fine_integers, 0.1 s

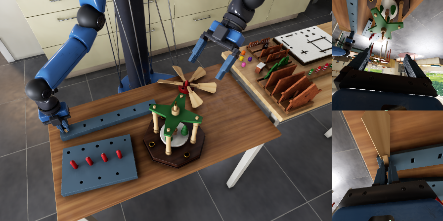R 202 -676 771, 0 0 -100, 44 90 0, 11. L 592 -310 1075, -6 -69 -72, 100 -9 0, 94. Base. Camera 836 -761 1512, -41 45 -79, 75 66 -1
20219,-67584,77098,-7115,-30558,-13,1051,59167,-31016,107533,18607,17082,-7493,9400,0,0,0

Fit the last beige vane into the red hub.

20326,-67265,79135,-6914,-30603,-14,0,59159,-30988,107547,18605,17081,-7494,9400,-7,-6,-4
